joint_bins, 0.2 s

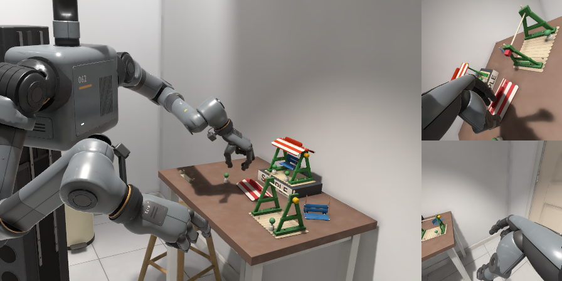R joints -7 23 23 132 61 -85 25, 469 -299 192, 5 64 -77, 100 -8 0, 50, tips 17 1 124, 28 92 125, 6 44 75, -13 40 67. L joints 7 70 -33 133 20 -87 64, 467 321 113, -11 27 -96, -97 -26 4, 29, tips 16 -24 123, 26 -69 125, 6 -70 125, -13 -40 67. Torso joints 657. Base. Camera 666 -935 579, -22 93 -29, 97 24 5

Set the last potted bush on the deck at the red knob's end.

128 128 128 128 128 128 128 133 128 128 128 128 128 128 128 128 128 128 128 128 118 141 121 131 112 135 117 79 128 128 128 128 128 128 128 128 128 128 128 128 128 128 128 128
